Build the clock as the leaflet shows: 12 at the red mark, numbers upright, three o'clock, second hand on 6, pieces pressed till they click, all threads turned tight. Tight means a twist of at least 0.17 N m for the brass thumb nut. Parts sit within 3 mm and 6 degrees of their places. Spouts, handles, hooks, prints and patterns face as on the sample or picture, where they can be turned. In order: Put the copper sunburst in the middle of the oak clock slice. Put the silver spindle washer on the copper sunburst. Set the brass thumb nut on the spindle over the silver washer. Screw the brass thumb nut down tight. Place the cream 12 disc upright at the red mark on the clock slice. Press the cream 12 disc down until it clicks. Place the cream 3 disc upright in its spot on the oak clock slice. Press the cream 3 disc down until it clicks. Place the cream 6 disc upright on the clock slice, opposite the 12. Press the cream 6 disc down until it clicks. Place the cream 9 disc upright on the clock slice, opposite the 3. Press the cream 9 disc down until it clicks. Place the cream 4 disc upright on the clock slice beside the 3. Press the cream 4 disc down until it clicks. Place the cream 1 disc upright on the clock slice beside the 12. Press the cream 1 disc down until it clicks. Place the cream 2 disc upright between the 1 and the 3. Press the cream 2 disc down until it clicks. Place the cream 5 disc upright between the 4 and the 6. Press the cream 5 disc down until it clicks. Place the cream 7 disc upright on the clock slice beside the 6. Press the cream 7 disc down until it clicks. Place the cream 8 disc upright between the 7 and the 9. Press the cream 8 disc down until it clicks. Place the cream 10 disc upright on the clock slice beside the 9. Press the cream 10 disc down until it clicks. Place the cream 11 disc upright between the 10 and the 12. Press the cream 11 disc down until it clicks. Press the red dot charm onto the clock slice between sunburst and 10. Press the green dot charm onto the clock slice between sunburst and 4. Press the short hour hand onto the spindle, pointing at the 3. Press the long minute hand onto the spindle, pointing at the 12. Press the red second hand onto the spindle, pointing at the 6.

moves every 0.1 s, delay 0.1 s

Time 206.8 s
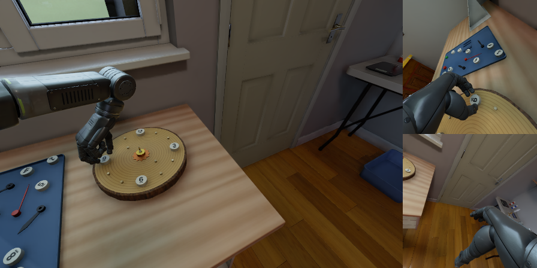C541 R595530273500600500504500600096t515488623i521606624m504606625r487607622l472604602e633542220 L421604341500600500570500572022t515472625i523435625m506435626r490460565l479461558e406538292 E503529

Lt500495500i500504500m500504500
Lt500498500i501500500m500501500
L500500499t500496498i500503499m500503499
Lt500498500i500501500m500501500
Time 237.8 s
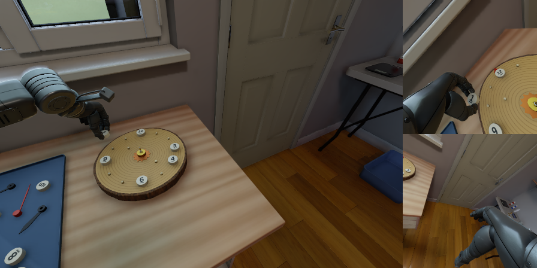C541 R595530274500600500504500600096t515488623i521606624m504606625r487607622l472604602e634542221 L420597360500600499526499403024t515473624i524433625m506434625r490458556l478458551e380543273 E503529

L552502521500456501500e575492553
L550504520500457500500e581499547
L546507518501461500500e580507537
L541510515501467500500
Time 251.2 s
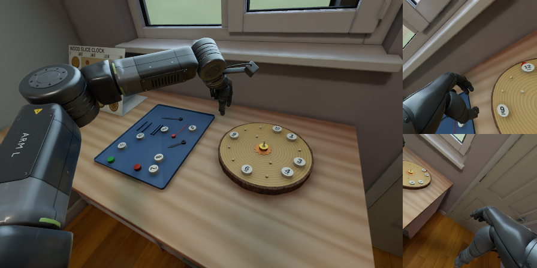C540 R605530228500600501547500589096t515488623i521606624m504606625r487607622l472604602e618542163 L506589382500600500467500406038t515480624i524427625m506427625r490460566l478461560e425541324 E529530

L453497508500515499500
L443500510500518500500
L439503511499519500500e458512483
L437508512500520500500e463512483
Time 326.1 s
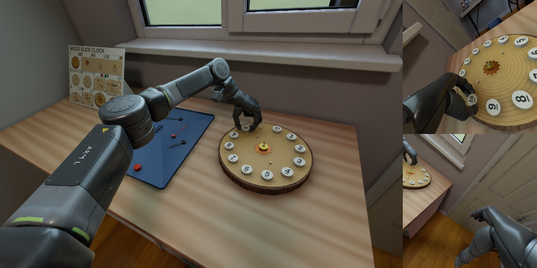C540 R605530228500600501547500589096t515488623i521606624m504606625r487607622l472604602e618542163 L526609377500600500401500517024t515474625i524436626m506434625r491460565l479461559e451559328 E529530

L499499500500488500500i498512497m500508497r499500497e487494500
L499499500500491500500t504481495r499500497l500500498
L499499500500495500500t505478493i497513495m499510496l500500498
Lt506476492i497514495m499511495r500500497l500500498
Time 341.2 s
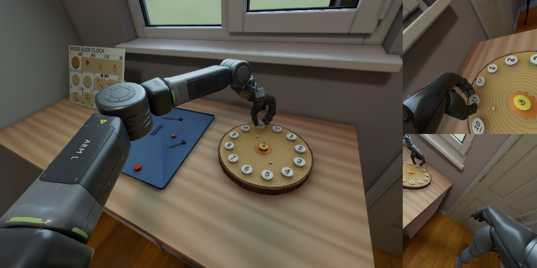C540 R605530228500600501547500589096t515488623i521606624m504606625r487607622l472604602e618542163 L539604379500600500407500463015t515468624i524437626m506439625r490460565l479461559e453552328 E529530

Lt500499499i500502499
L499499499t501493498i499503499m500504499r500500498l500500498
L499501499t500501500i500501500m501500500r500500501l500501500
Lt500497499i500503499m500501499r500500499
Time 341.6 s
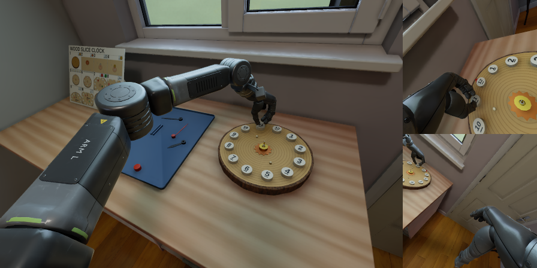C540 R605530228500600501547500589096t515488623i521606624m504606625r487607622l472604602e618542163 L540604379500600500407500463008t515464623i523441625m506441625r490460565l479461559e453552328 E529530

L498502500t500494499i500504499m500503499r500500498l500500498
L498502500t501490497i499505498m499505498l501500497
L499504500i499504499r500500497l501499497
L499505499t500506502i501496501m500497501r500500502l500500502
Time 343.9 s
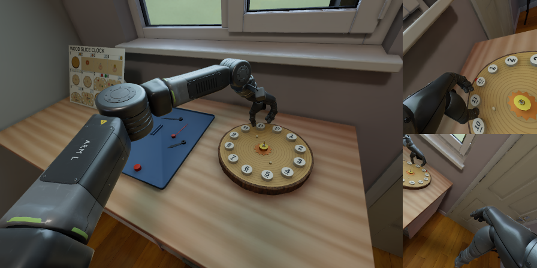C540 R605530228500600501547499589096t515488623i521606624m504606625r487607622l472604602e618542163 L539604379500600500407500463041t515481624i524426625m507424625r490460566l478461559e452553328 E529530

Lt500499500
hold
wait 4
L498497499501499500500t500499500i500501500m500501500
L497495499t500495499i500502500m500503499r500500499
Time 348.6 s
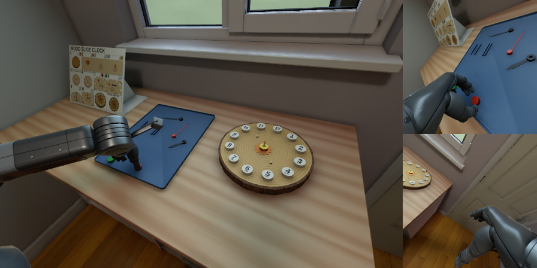C540 R605530228500600501547499589096t515488623i521606624m504606625r487607622l472604602e618542163 L433612346500600500554500416030t515476624i524431625m507431626r490460566l479461560e376559289 E529530

L500508500t500496500i500504500m500506499
L500505500
L500502500t500496500i500504500m500504500
Lt500497500i500504500m500504500
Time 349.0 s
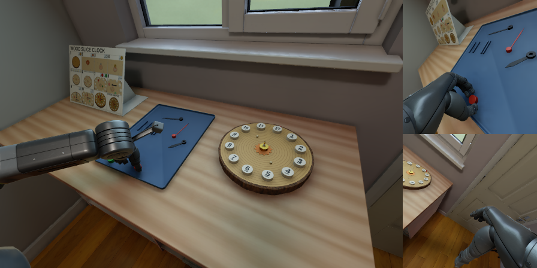C540 R605530228500600501547499589096t515488623i521606624m504606625r487607622l472604602e618542163 L433615346500600500554500416022t515472624i524434625m507436625r490460566l479461560e375559289 E529530

Lt500497500i500504500m500504500
Lt500502500i500504500m500499500
Li500504500
Lt500499500i499500500m500501500
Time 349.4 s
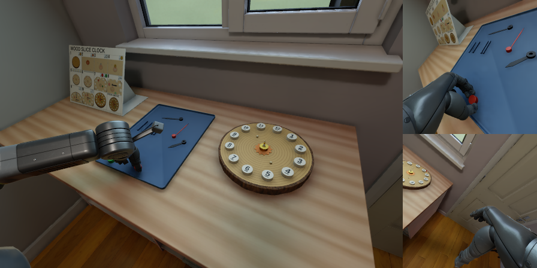C540 R605530228500600501547499589096t515488623i521606624m504606625r487607622l472604602e618542163 L433615346500600500554500416019t515472624i524439625m507437625r490460566l479461560e375559289 E529530

Lt500491498i499502499m499505499r500500499l500500499
Lt501487497i499504498m499507498r500500497l501500497
Lt501490497
L500499500t501488497i499506498m500506497r500500497
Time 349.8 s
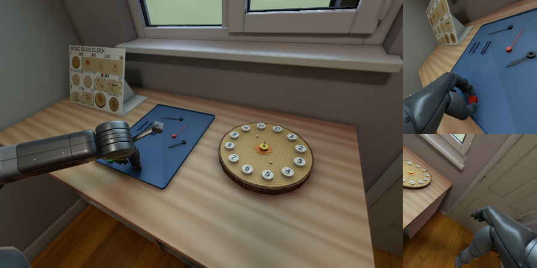C540 R605530228500600501547499589096t515488623i521606624m504606625r487607622l472604602e618542163 L433615346500600500554500416016t515470624i523439625m506439625r490460564l479461558e375559289 E529530

L500497500t501487497i499506498m500507497r500500497l501500497
L500491500
L501482500t500486496i499507498r500500497
L511475502500503500500r500500497l500500498
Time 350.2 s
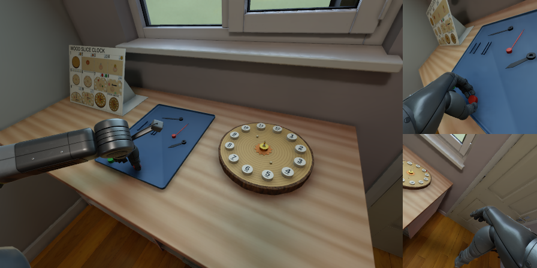C540 R605530228500600501547499589096t515488623i521606624m504606625r487607622l472604602e618542163 L433611346500600500554500416016t516470624i523440625m506439625r490460561l480461555e375559289 E529530

L526472505499509500500m500507497l500500498
L542474509499514501500t501485496r500499497
Re500500500 L555478512500517501500m500508497l500499498e530471535
L563483513500520500500t501485495e537468536
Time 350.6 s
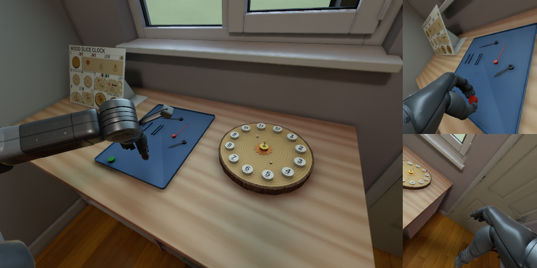C540 R605530228500600501547499589096t515488623i521606624m504606625r487607622l472604602e618542163 L445602348500600500542500409015t515470624i523440625m506439625r490460558l479461553e380554296 E529530

L565486513500521499500t501483495i499508498r499499499e540471533
L564491513500521499500t501482494i499508497m499509496l500499499e542478530
L564493513500521499500m499510496r500499499e543481527
L565495513500521499500r500498499l500499500
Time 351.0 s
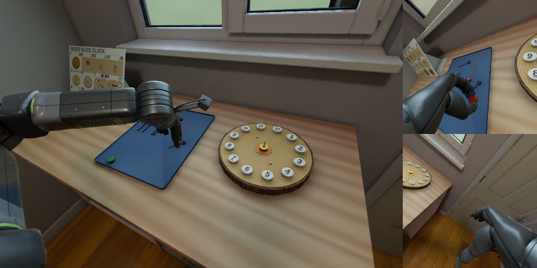C540 R605530228500600501547499589096t515488623i521606624m504606625r487607622l472604602e618542163 L472598354500600499514499401015t515469624i524440625m506439625r490459557l478459551e396543310 E529530

L566497513501521499500l500499500
L565499513501521499500
L566500514500521499500e548494518
L565502514500521499500
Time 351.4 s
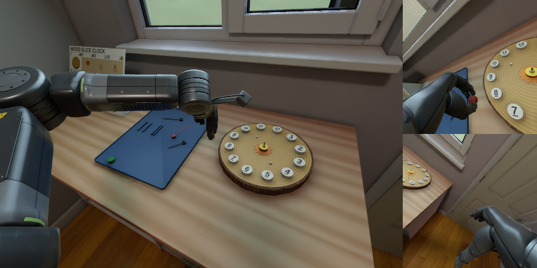C540 R605530228500600500547500588096t515488623i521606624m504606625r487607622l472604602e618542163 L502597360500600499480499402015t515469624i524440625m506439625r490457556l478458551e420537321 E529530

L564504514500521500500
L560506513501520499500
L555509512501518499500
L542513509500514499500e535512505
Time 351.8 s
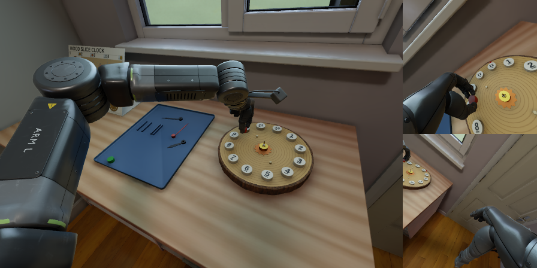C540 R605530228500600501547500589096t515488623i521606624m504606625r487607622l472604602e618542163 L524598365499600499457499410015t515469624i524440625m506439625r490457556l478458551e435538325 E529530

L526516506500509499500e523511503
L510515504501504499500e511509502
L502510502501502499500e503506501
hold
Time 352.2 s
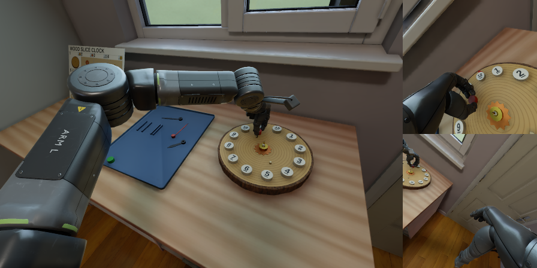C540 R605530228500600501547500589096t515488623i521606624m504606625r487607622l472604602e618542163 L535604367499600500447499415015t515469624i524440625m506439625r490457556l478458551e445542327 E529530

L498501500
hold
hold
hold
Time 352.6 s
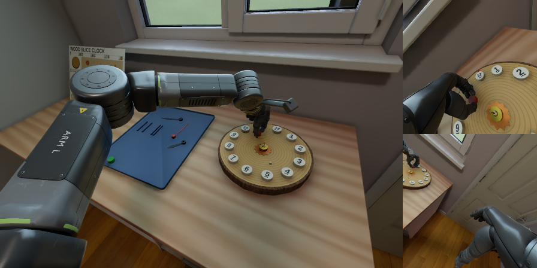C540 R605530228500600501547500589096t515488623i521606624m504606625r487607622l472604602e618542163 L535605368500600500446500416015t515469624i524440625m506439625r490457556l478458551e446543327 E529530

hold
L499499499
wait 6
L498498499
hold
hold
L498499500t500482494m500510495
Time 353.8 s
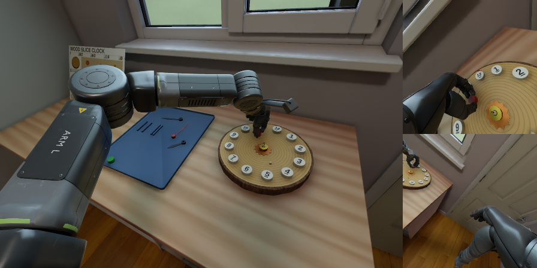C540 R605530228500600501547500589096t515488623i521606624m504606625r487607622l472604602e618542163 L535605367500600500446500416015t515469624i524440625m506439625r490457556l478458551e445543327 E529530

hold
hold
L499496500
L497493499
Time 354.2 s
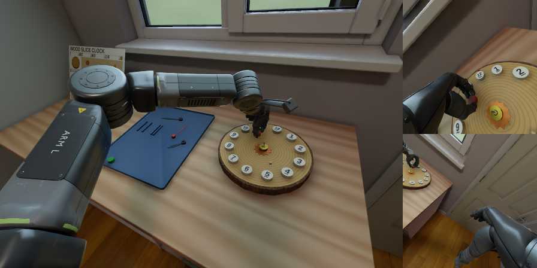C540 R605530228500600501547500589096t515488623i521606624m504606625r487607622l472604602e618542163 L534605367500600500446500416015t515469624i524440625m506439625r490457556l478458551e445543327 E529530

L488491496
L478493492
L473501491
L476509492
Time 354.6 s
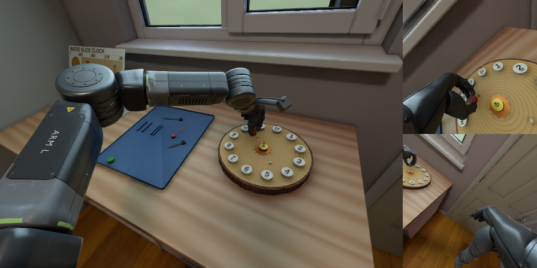C540 R605530228500600501547500589096t515488623i521606624m504606625r487607622l472604602e618542163 L527603365500600500446500416015t515469624i524440625m506439625r490457556l478458551e438542326 E529530

L486511495
L495508498
L499504500
hold
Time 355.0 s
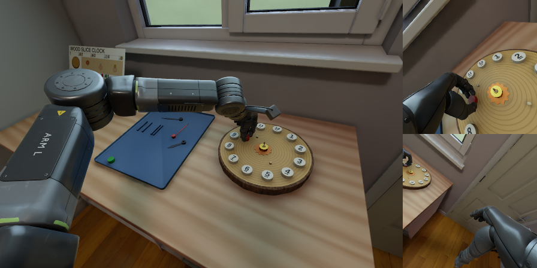C540 R605530228500600501547500589096t515488623i521606624m504606625r487607622l472604602e618542163 L524607364500600500446500416015t515469624i524440625m506439625r490457556l478458551e434544326 E529530

hold
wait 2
L499500499
L499501499
L499503500
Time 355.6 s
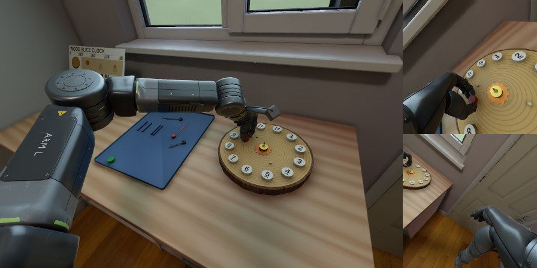C540 R605530228500600501547500589096t515488623i521606624m504606625r487607622l472604602e618542163 L524607364500600500446500416015t515469624i524440625m506439625r490457556l478458551e435544326 E529530

L499503500
hold
hold
hold
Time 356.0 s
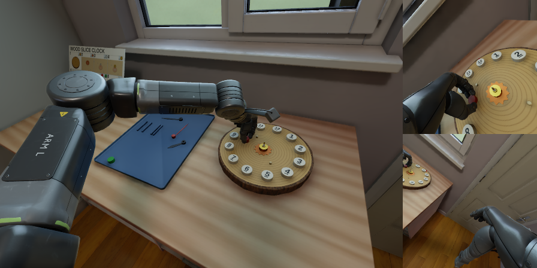C540 R605530228500600501547500589096t515488623i521606624m504606625r487607622l472604602e618542163 L524608364500600500446500416015t515469624i524440625m506439625r490457556l478458551e435544326 E529530

Lt500491497i499504499m500505498
Lt500501500i500501500m500501500
L498498500i500499500m500499500
L498497500t500501500i500498500m500498500
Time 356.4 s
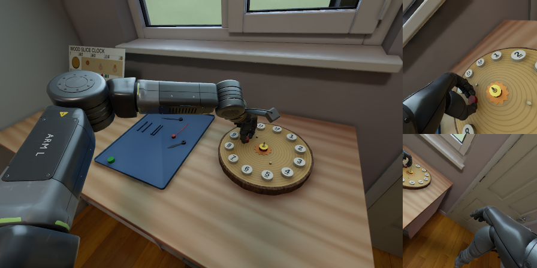C540 R605530228500600501547500589096t515488623i521606624m504606625r487607622l472604602e618542163 L524608364500600500446500416017t514471624i524440625m506438625r490457556l478458551e435544326 E529530

Lt500501500i500497500m500497500
Lt500502500i500497500m500497500
Lt500504500i500494500m500494500r500501502l501502502
Li500494500r500502506l501503503
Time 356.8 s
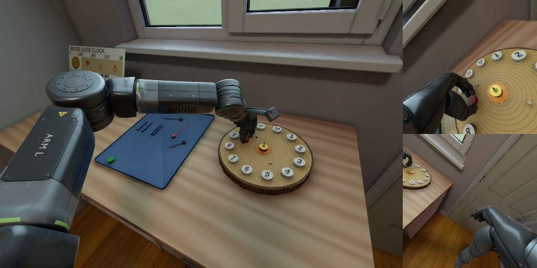C540 R605530228500600501547500589096t515488623i521606624m504606625r487607622l472604602e618542163 L524608364500600500446500416022t514473624i524437625m506435625r490457556l478458551e434544326 E529530

Lr500501505l500501504
Lt501501500r500501503l500501503
L499497499r500500502
L499494499r500500502l500500502e501494499
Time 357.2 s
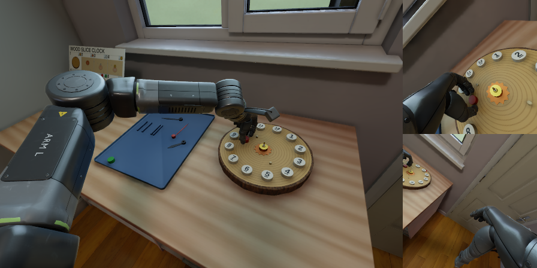C540 R605530228500600501547500589096t515488623i521606624m504606625r487607622l472604602e618542163 L524608364500600500446500416030t515476624i524431625m506431625r490459561l478461555e434544326 E529530

L499490499r500500502l501500502
L499490499r500500502
L499492500r500500502l501500502
L499495500r500500502
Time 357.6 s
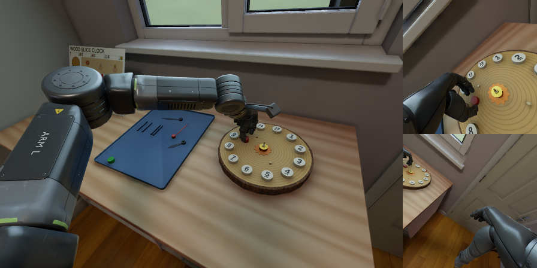C540 R605530228500600501547500589096t515488623i521606624m504606625r487607622l472604602e618542163 L524605364500600500446500416030t515476624i524431625m506431625r490459564l479461557e434542326 E529530

L499497500l500500502
Lr500501501
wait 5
L499498500
L499496500500502499500
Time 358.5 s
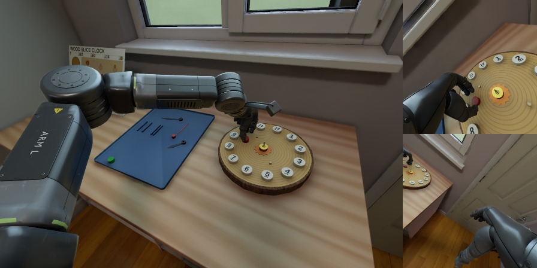C540 R605530228500600501547500589096t515488623i521606624m504606625r487607622l472604602e618542163 L524604364500600500446500416030t515476624i524431625m506431625r490460566l479461560e434542326 E529530

L498496500500505499500
L497497500500507499500
L498500500500505500500
L498502501
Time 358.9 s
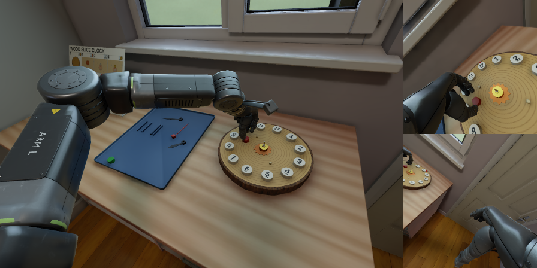C540 R605530228500600501547500589096t515488623i521606624m504606625r487607622l472604602e618542163 L524603364501600500441500419030t515476624i524431625m506431625r490460566l479461560e433542326 E529530

L499502500500501500500
hold
L499499499
hold
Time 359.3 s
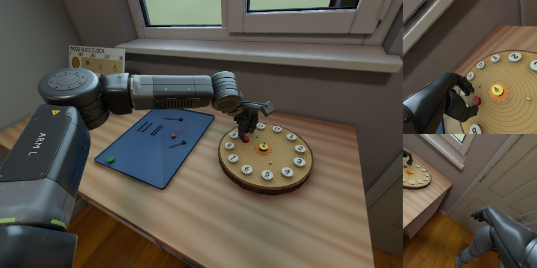C540 R605530228500600501547500589096t515488623i521606624m504606625r487607622l472604602e618542163 L524604364500600500439500420030t515476624i524431625m506431625r490460566l479461560e433543326 E529530

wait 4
L499501500
L499503500
L499507500
L499509500t500498500i500501500m500502500
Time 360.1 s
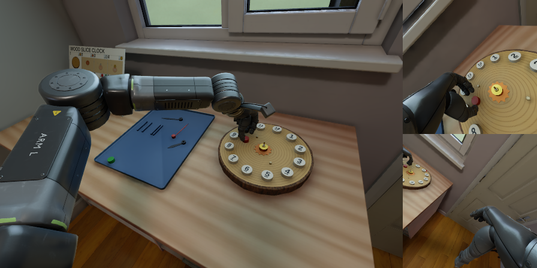C540 R605530228500600501547500589096t515488623i521606624m504606625r487607622l472604602e618542163 L524605364500600500439500420030t515476624i524431625m506431625r490460566l479461560e433543326 E529530

L499508500t500496500i500504500m500505500
L499505499t500496500
Lt500496500i500504500m500505500
Lt500496500i500504500m500505500
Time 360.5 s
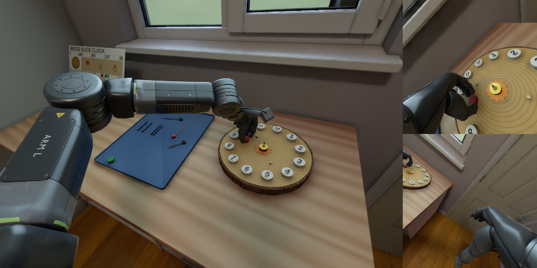C540 R605530228500600501547500589096t515488623i521606624m504606625r487607622l472604602e618542163 L524608364500600500439500420023t515472624i524435625m506435625r490460566l479461560e433545326 E529530

Lm500505500
Lt500501500i500504500m499500500
Li499504501m500499500
hold
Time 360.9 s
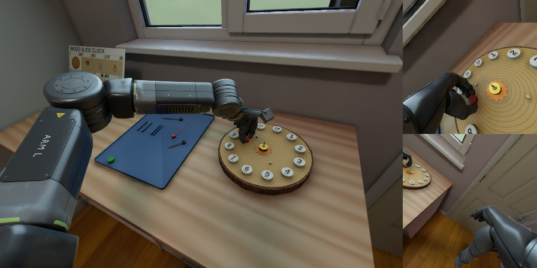C540 R605530228500600501547500589096t515488623i521606624m504606625r487607622l472604602e618542163 L524608364500600500439500420019t515472624i524438625m506437626r490460566l479461560e433545326 E529530

Lt500496499i499500499m500502499
Lt501491498i500502498m500505498r500500498l500500499
Lt501489497i500503498m500505498r500500497l501500497
hold
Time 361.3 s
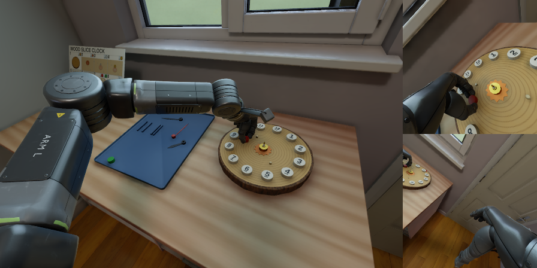C540 R605530228500600501547500589096t515488623i521606624m504606625r487607622l472604602e618542163 L524608364500600500439500420017t515471624i524439625m506438625r490460565l479461559e433545326 E529530

L499498500t501488497i499506499m500506498r500500497l501499497
L499496500t500488497i499506498m500507497r500500497l501500497
L500491500
L501483500500502500500t501487497r500500497l500500498
